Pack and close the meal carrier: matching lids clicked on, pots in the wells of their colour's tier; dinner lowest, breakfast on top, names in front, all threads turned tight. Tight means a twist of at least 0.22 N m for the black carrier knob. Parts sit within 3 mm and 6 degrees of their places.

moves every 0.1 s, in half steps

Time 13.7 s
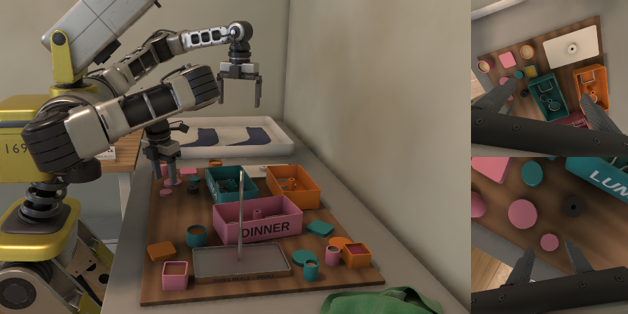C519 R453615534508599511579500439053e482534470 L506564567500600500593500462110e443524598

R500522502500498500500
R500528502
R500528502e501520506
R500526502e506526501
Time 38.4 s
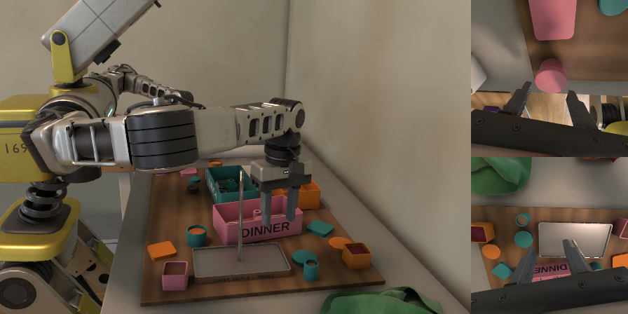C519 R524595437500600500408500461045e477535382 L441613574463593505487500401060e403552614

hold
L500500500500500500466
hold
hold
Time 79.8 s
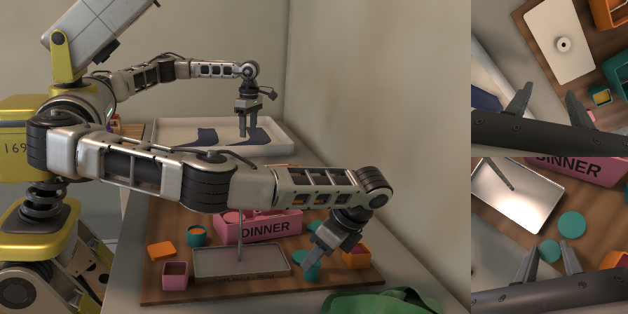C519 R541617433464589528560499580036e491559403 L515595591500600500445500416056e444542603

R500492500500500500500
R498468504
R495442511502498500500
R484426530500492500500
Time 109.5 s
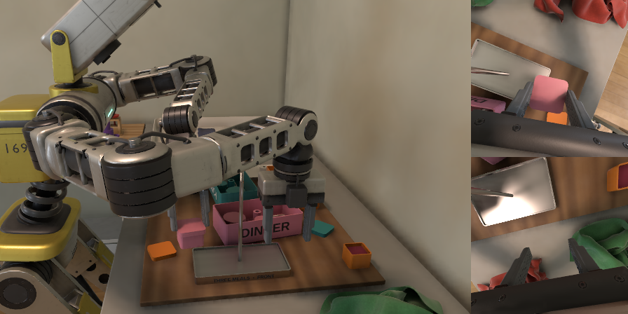C519 R526595420500600500599500513063e471545374 L481599439512593465406499466055e478534529

L532496550502462500500
L534496549502462500500
L536496547500464500500
L536498547500464500500
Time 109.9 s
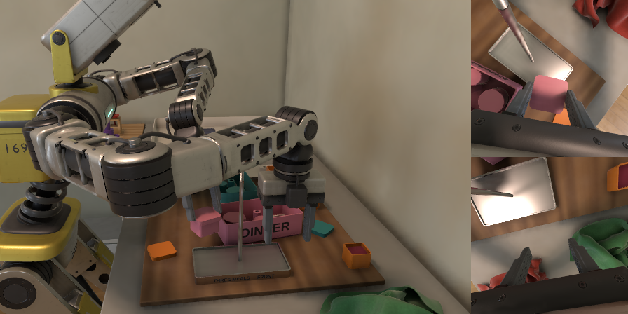C519 R526595420500600500599500513063e471545373 L487599448520593470417500444055e478531536

L539498545502462500500
L539498543502462500500
L541496542500464500500
L541498540500464500500e496488518
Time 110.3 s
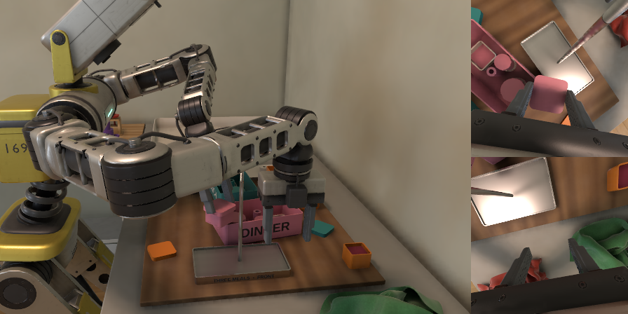C519 R526595420500600500599500513063e471545373 L496598459528593477438500421055e478529541

L546498538500464498500e495486509
L546498536500464498500
L546498536500462500500
L548500536500462500500
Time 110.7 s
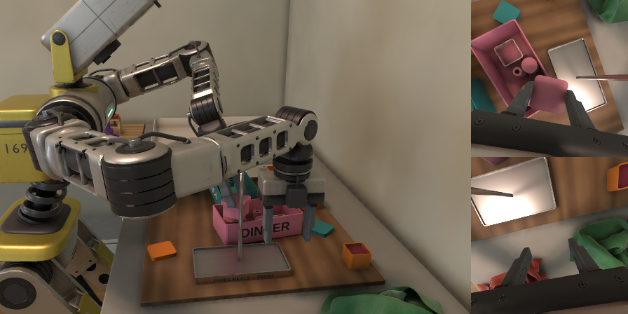C519 R526595420500600500599500513063e471546373 L506598467534593486462500408055e477527543

L548500532500464500500
L548500532502464500500
L546500532502464500500
L546500532500464500500
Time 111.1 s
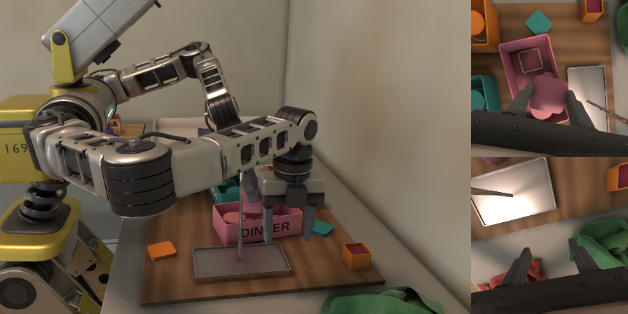C519 R526595420500600500599500513063e471546374 L516598474536593496488501401055e477527543

L548500532500464500500
L548500534500462500500
L546500532500464500500
L543500530500466500500
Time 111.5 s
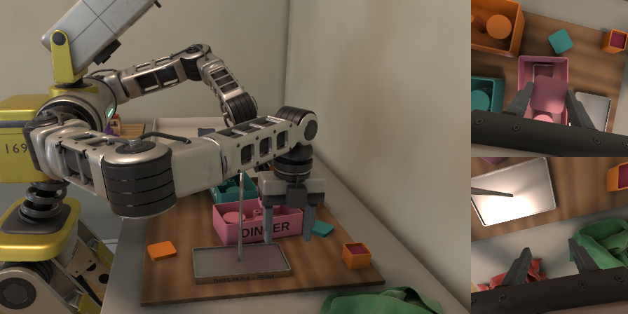C519 R526595420500600500599500513063e471546374 L526598481535593506516500401055e478529542

L535500525500472500500
L528500520500478498500
L515500510500488498500
hold
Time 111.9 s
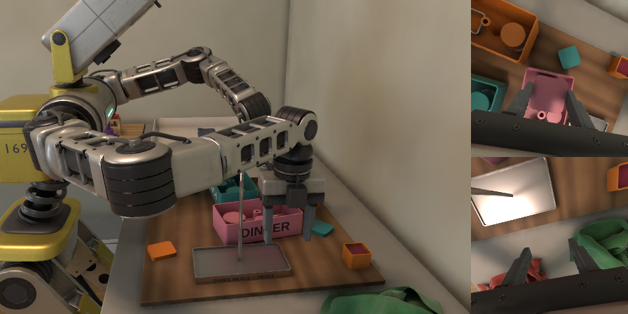C519 R526595420500600500599500513063e471546374 L532598485534593512532500405055e478530540

L500498500
hold
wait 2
L500524500
L498548500
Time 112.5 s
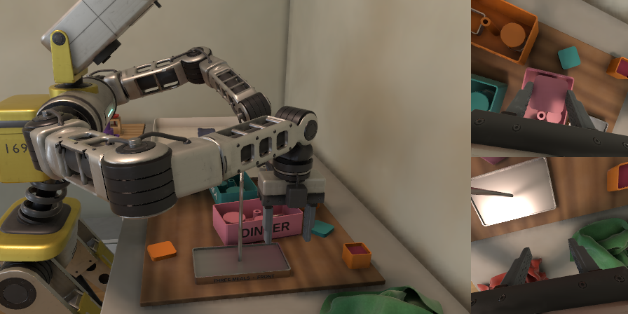C519 R526595420500600500599500513063e471546374 L532599486535593512532500405055e478531540

L498558498
L498550498
L498538500
L498528500
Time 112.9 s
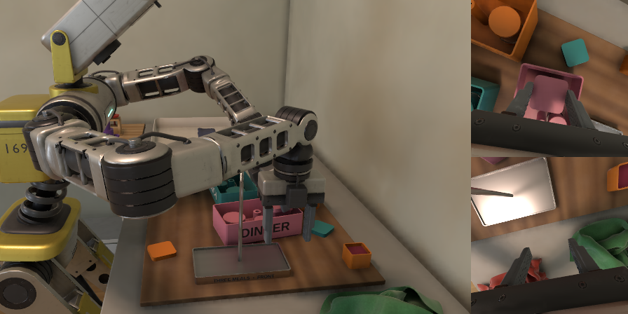C519 R526595420500600500599500513063e471546374 L532610485535593512532500405055e480537539

L500526500
L500524500
L498518500
hold
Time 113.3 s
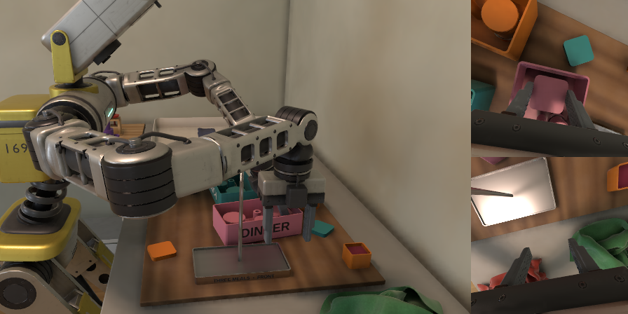C519 R526595420500600500599500513063e471545374 L532614485535593512532500405055e480539538

hold
hold
L498504500500500502510
L498504500500500502509
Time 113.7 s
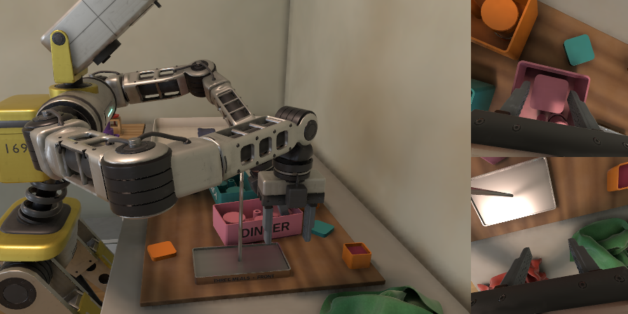C519 R526596420500600500599500513063e471546374 L532615485534593512532500405065e480539538

L500502500
hold
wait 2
L506476499500506498500
L512456498500512498500
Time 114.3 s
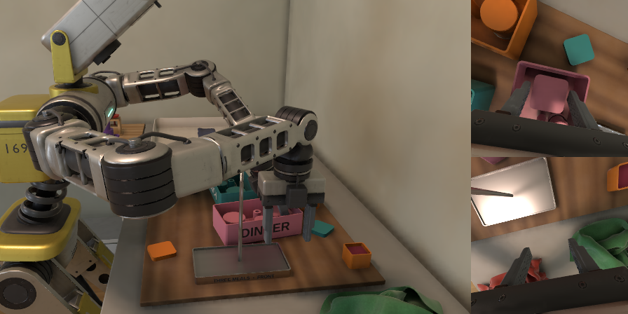C519 R526595420500600500599500513063e471546374 L532613485535593511530500405064e480539539

L523456497500522498500
L531470498500532498500
L533484496501536496500
L533494494501536496496
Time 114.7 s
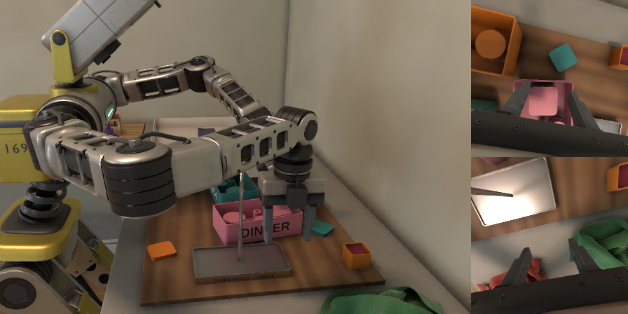C519 R526595420500600500599500513063e471546374 L538606485538592504510500400064e480537541

L533500494501536496500
L535500494499536496500
L533500494499536496500
L531500494499536496500
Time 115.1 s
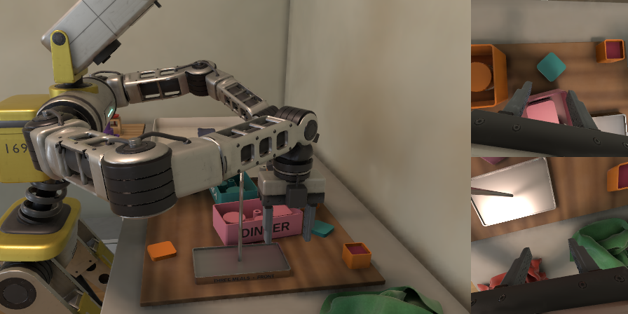C519 R526595420500600500599500513063e471546374 L545606483540591493483500401060e480540543

L533500494499536496500
L533500494498536498500
L531500494498536498500
L529502492499538496500
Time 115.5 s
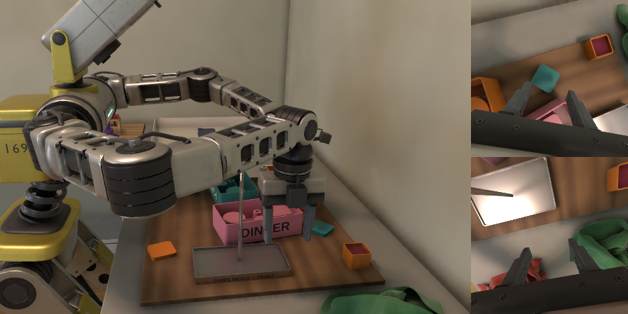C519 R526595420500600500599500513063e471546374 L552606482538590481458499409060e481545543

L531510494499536496500
L529522494499534496500
L521534495498526498500
L512540498500516498500
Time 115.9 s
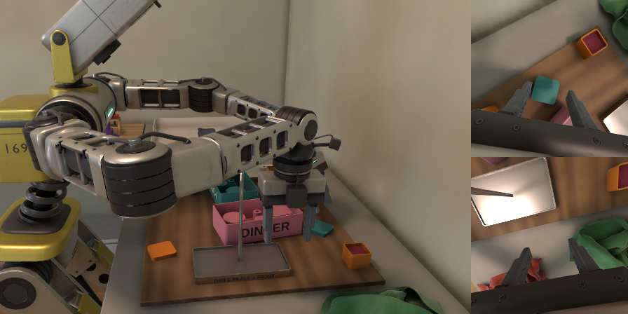C519 R526595420500600500599500513063e471546374 L557609481535589472439499421060e481552540

L506528499500508498500
hold
hold
L500500500
L500502500
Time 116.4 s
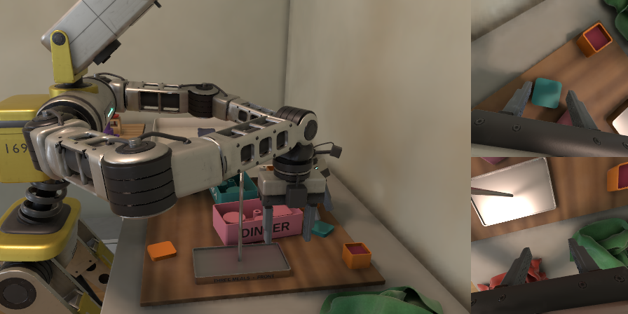C519 R526595420500600500599500513063e471546374 L558614481535589470435500424060e481555538

L500514500
L500526500
L500530502
L500530500
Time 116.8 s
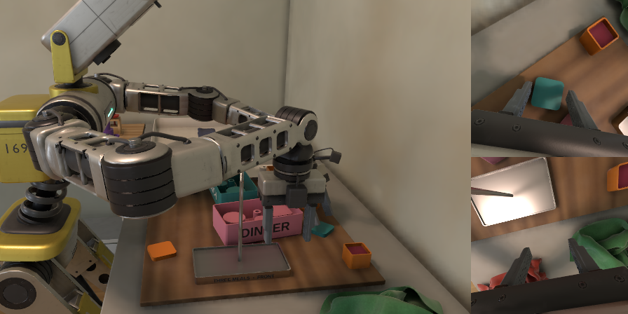C519 R526595420500600500599500513063e471546374 L558618481534589470435500424060e481558538

L500528500
L500526500
L500518500
L500508500
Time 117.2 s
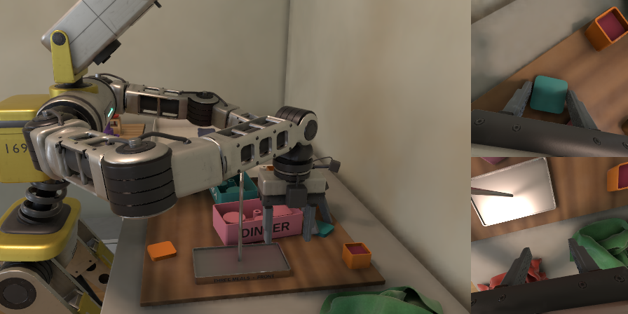C519 R526595420500600500599500513063e471546374 L558623481534589470435500424059e481561536

hold
hold
L500502500500500500460
L500502500500500500460
L500502500500500500460
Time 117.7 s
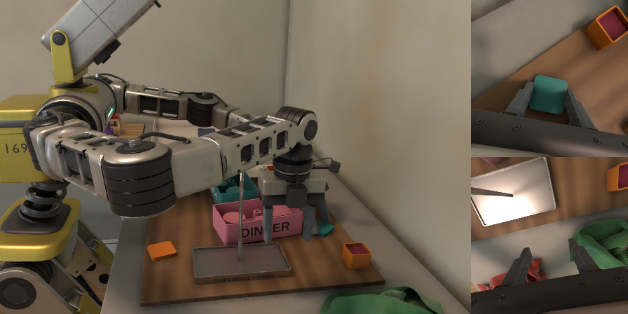C519 R526595420500600500599500513063e471546374 L558624481534589470435500424055e481561536

L500502500500500500490
L500502500500500500490
L500502500500500500490
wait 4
L498472502
L493442507500502500500
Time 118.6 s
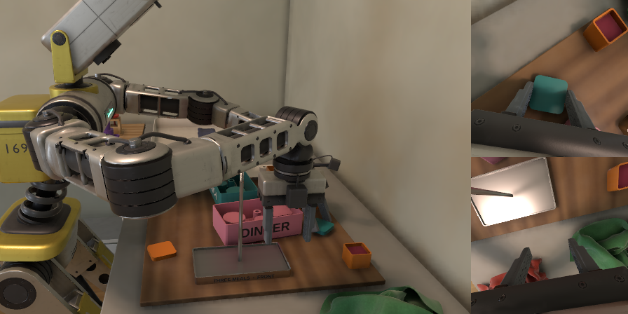C519 R526596420500600500599500513063e471546373 L558620481534589470435500424055e481560537

L483418522500506498500
L467416538500512500500
L448430558500518500500e487442601
L434452572500522502500e476458612
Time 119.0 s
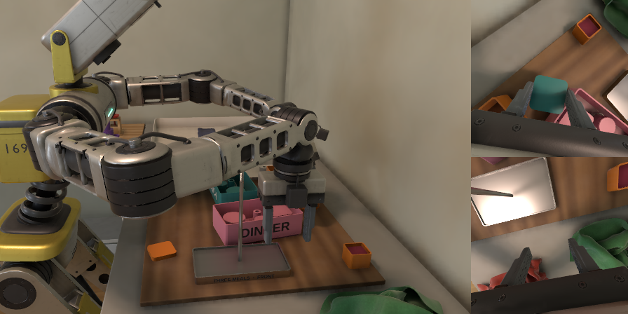C519 R526595420500600500599500513063e471546374 L550605491532589467428501431055e480548553

L427478581500524502500
L425492583500526502500
L425498585500526502500
L425500585500526502500
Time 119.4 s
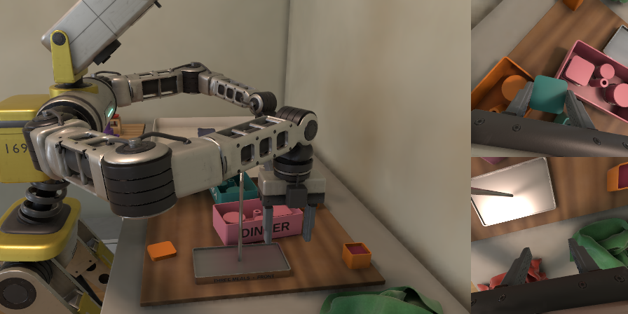C519 R526595420500600500599500513063e471546374 L534602508525589462416500445055e471546577

L423502585500526500500
L423502585500526500500
L423502585500526502500
L425502585500526502500
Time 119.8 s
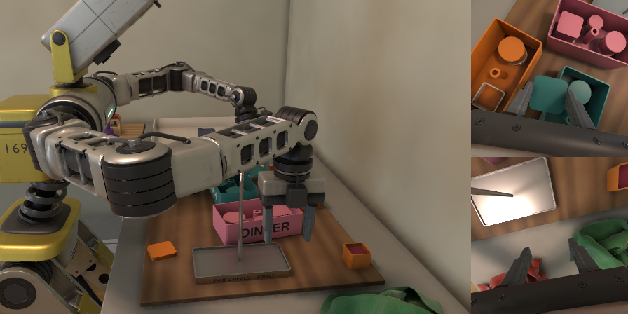C519 R526595420500600500599500513063e471546373 L519603524519589458409500459055e456547595

L424500587500526502500e420506560
L424502587500526500500e419502552
L425506585500526500500
L427510581502524502500
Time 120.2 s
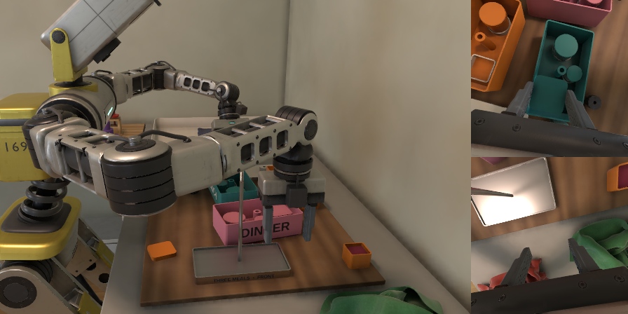C519 R526595420500600500599500513063e471545373 L501603544510589455402500479055e438549607

L441516565502520502500
L460520543500514500500
L481516524500508500500
hold
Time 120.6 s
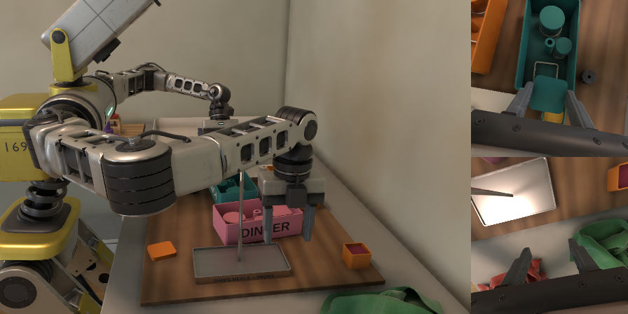C519 R526595420500600500599500513063e471545373 L494606552506589455401500488055e427551611

hold
L500500498
L498500502
L486500516503500504500
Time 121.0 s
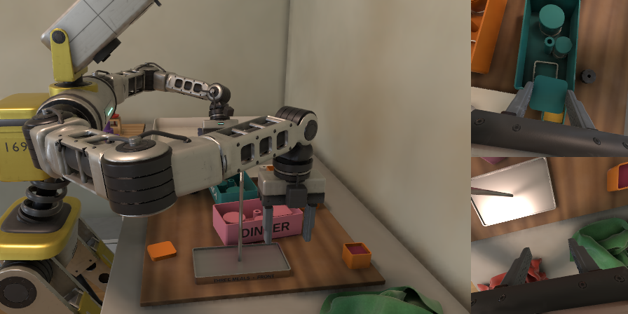C519 R526595420500600500599500513063e471545373 L493607553505589455401500488055e427551611

L474500533505498509500
L469500538507498511500
L471504535507500509500
L483516520
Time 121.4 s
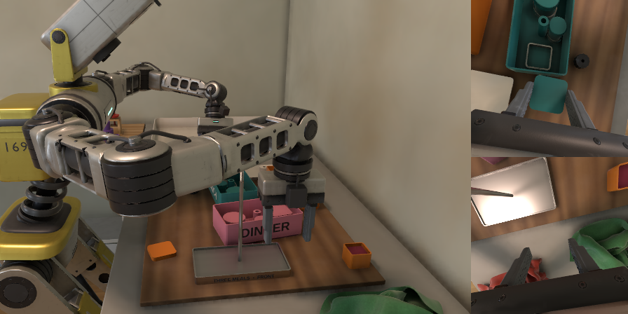C519 R526595420500600500599500513063e471545373 L487607560500591459401494487055e422550612

L493530507502500502500
L500534500505500507500
L502528498507500509500
L502520500505500507500
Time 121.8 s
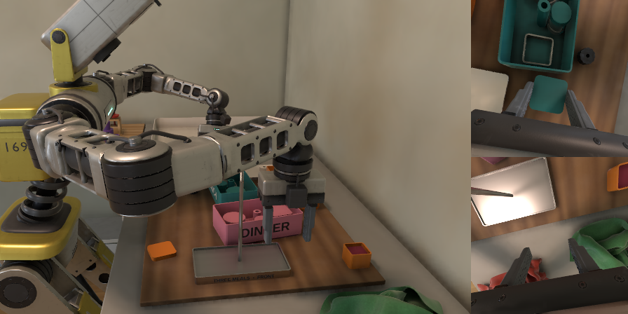C519 R526596420500600500599500513063e471545373 L487614560495593463401490487055e425552611

L500512500
L496506501
L493502505
L495502505495500493500
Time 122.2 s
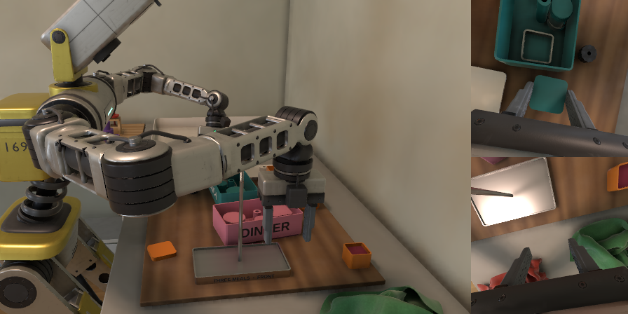C519 R526595420500600500599500513063e471545373 L486615561495593463401490487055e425552611

L498504502490500487500
L498508500488500484500
L500510500490500487500
L500508500493500491500
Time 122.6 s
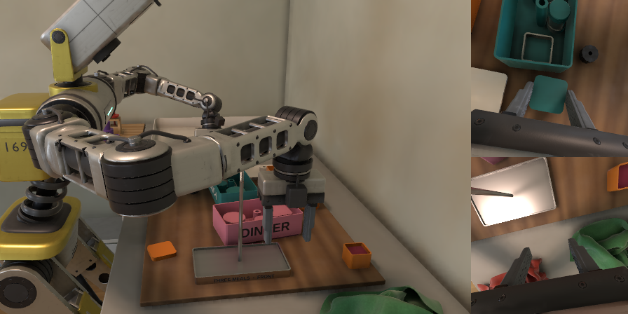C519 R526595420500600500599500513063e471545373 L486616561505589455401499487055e419553613

hold
hold
L498510500502500502500
L498516502
L496524501502500502500
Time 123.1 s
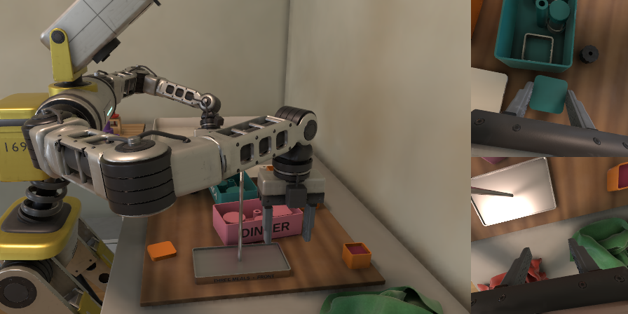C519 R526595420500600500599500513063e471545373 L486616561506589455401500487055e418553613

L494528501501500504500
L496528501
hold
hold
L498512502502500502500
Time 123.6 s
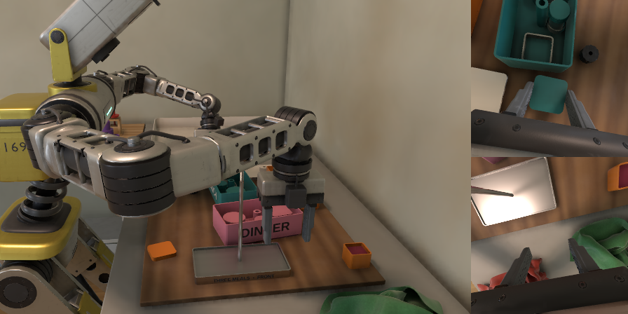C519 R526595420500600500599500513063e471545373 L486616561505589455401499487055e418553613

L500494500500500500500
L500470500
L500444498
L500424498
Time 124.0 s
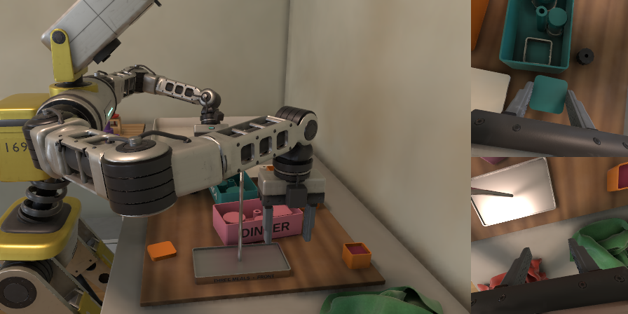C519 R526595420500600500599500513063e471545373 L486611561506589454401500487055e417552613

L505414495
L518422472500496500500
Re498500500 L533442446500492500500e548478490
L543472429500490500500
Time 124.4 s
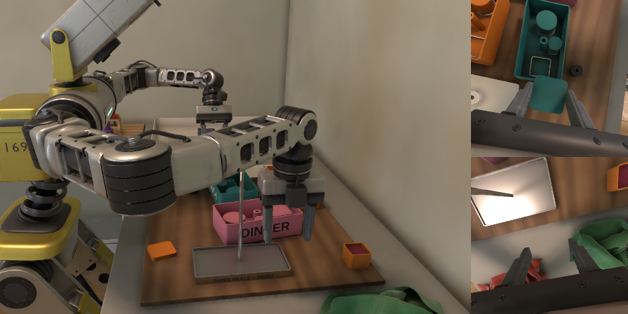C519 R526595420500600500599500513063e471545373 L490595555507589455401500484055e421549612

L546494427500488500500
L536514442500490500500
R500500500 L523524463
L510518483
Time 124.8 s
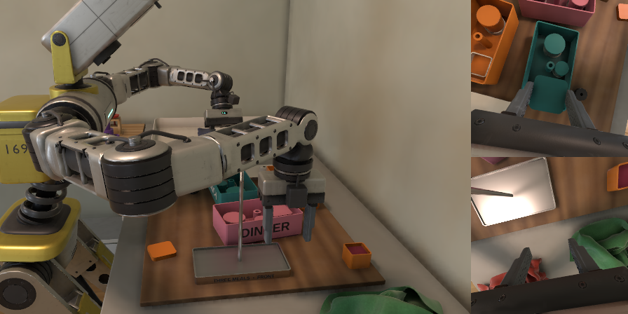C519 R526595420500600500599500513063e471545374 L497597543509589456402499478055e433547609

hold
L500502500
hold
L500500500500498500500
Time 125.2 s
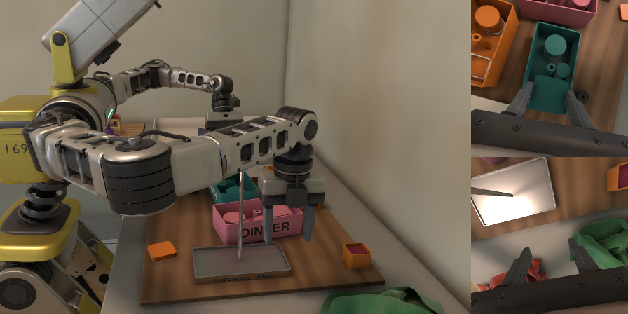C519 R526595420500600500599500513063e471545374 L498598542510589456402500478055e434548608

hold
L500510502
L500534502
L500552502
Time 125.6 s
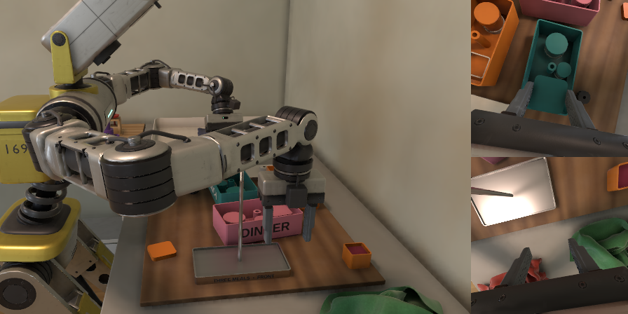C519 R526595420500600500599500513063e471545374 L498599542510589456403500477055e434549609

L500554500
L498546500
L500534500
L500526500
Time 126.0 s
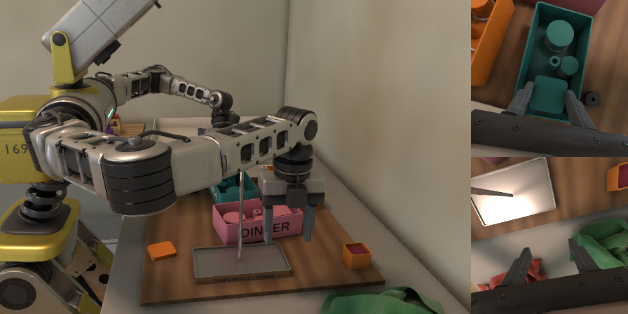C519 R526595420500600500599500513063e471545374 L498611542510589456403500477055e434552608

L500524500
L500522502
L500512500
L500504500
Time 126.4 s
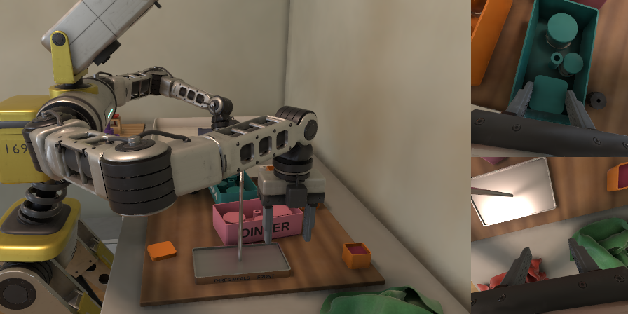C519 R526595420500600500599500513063e471545374 L498614542510589455403500477055e434553608

hold
hold
L500504500500500500510
L500504500500500500509
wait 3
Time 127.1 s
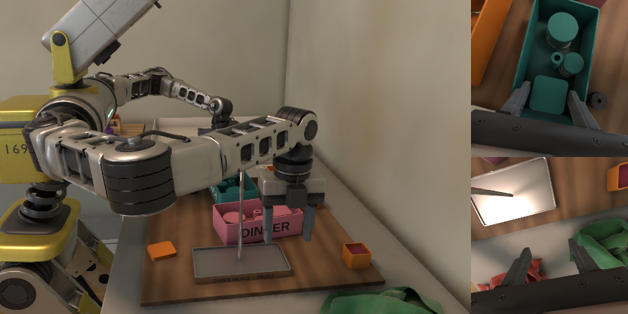C519 R526595420500600500599500513063e471545374 L498615542510589455403500477064e434553608

hold
R507484505502508500500 L500474502502500500500
R517472510502518500500 L500446502506500503500
R526474517504526501500 L499430504516500504500e513462494
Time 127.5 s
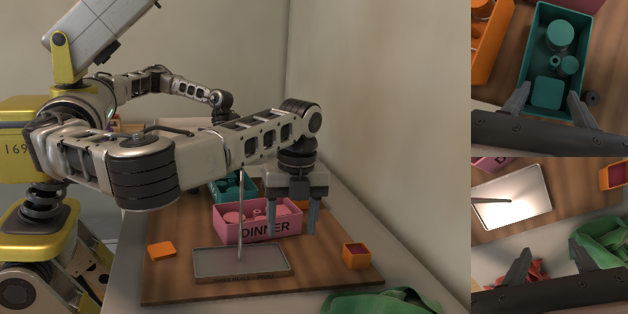C519 R529592421500600501600500505063e472544375 L498607543509590458403499477064e434552608

R531486522506534501500 L497430506526500505500
R535494523506538499500 L497448506533500506500
R535500523506538499500 L497468508535500509500
R537500523506536499500 L497482508535500509500
